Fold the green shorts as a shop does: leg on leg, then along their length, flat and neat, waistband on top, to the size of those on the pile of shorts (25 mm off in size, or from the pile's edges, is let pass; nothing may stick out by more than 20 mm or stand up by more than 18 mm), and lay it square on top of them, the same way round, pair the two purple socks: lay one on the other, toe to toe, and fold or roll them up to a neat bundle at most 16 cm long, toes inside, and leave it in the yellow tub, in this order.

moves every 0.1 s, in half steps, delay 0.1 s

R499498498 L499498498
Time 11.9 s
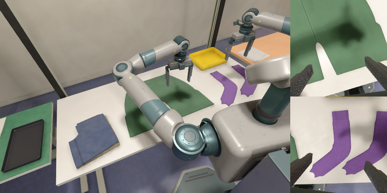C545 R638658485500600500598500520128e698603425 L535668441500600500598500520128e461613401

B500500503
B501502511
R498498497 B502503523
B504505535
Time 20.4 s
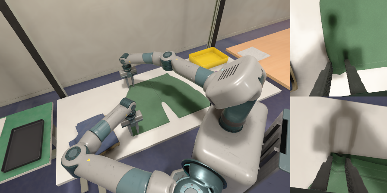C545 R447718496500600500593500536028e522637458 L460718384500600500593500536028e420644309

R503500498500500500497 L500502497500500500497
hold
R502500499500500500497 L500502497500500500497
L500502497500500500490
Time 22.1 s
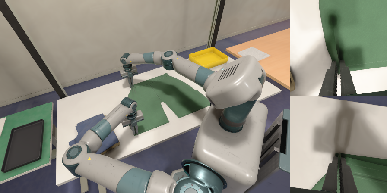C545 R448718497500600500593500537006e524636459 L462718384500600500593500536008e420644310

hold
R506500501500502500504
L503502498500500500497
L503502498500500500504
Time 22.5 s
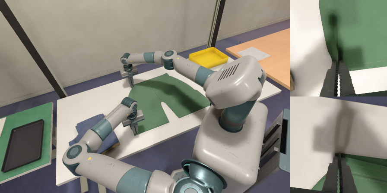C545 R449718497500600500593500536006e525636460 L462718384500600500593500536006e420644311

hold
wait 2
R504496499 L503496498
R504492499500500503500 L503490498
R507486500e505492504 L506478498
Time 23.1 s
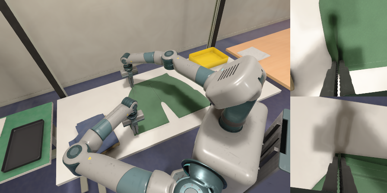C545 R449718497500600500593500536006e525636460 L462718384500600500593500536006e420644311

R508478501498500507500e513486510 L507466500
R508468501499500508500 L511450502
R511462502496500511500 L512440503
R511456502497500512500 L515428504
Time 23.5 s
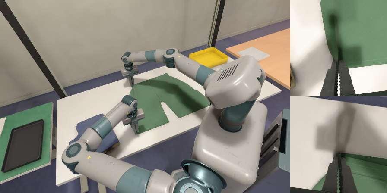C545 R450716497497600499593503536005e528634462 L463714385500600500593500536006e420642311

R511452502494500515500 L517420502
R511452502494500515500 L521416504
R513452500492500516500 L522412506
R514452502493500518500 L526414508
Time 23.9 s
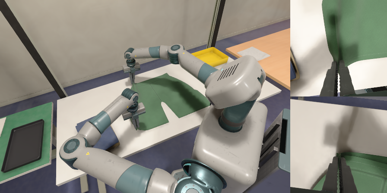C545 R452708498489599496593511536005e538630467 L466701386500600500593500536006e421632314

R517452502493500518500 L529414508
R519452506495500516500 L534418509
R522454506494500515500 L538420511
R524456505492500516500 L542422513
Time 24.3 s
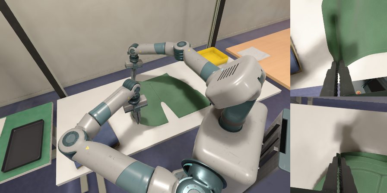C545 R454701499480598493591521535005e547627471 L471687388500600500593500536006e423624318

R525456506493500518500 L545424516
R529458508493500518500 L549426518
R529458508493500518500 L554430519
R530462510493500518500 L557434520
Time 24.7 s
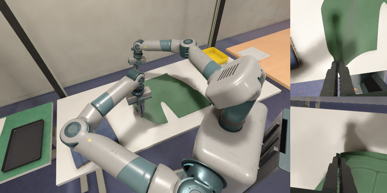C545 R458696500473596490589529534005e555627474 L477677390500600500593500536006e426618323

R532464509495500516500 L560436520
R533466510495500516500 L564440522
R536468511494500515500 L565442524
R537468512492500516500 L569446526
